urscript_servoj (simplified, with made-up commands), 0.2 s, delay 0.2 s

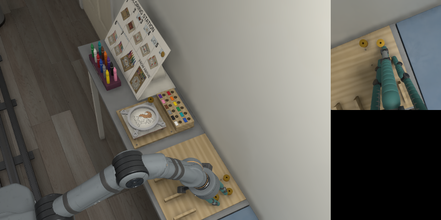R joints 8 -2 50 83 -7 24 -34, 783 -84 881, 45 -6 -89, 34 -91 23, 42. Torso joints 739. Base. Camera 287 -559 2295, 27 52 -81, 91 -41 4
servoj([0.1349, -0.0272, 0.8648, 1.4483, -0.1230, 0.4141, -0.5975])
rq_move(172)
set_torso([0.739])
set_base([0.000, 0.000, 0.0000])

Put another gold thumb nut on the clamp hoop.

rq_move(207)
